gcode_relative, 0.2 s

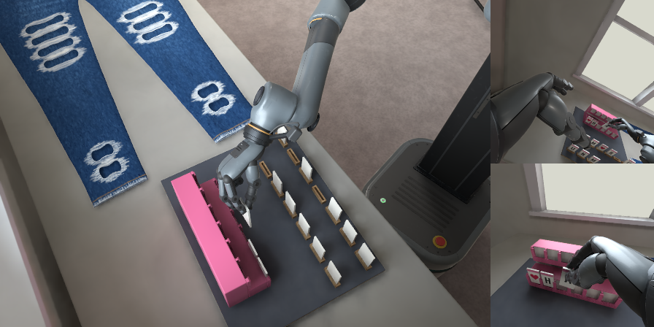R 705 -266 144, 33 49 -81, 91 -39 14, 0, tips 17 39 123, 24 54 125, 6 54 124, -13 42 57. L 528 152 398, 23 -85 -47, -96 -26 0, 96, tips 17 13 122, 29 -106 124, 6 -107 125, -18 -107 121. Camera 951 14 946, -34 -37 -86, -69 72 -4

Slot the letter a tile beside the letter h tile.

T1 G91 G1 X15.3 Y8.2 Z2.6
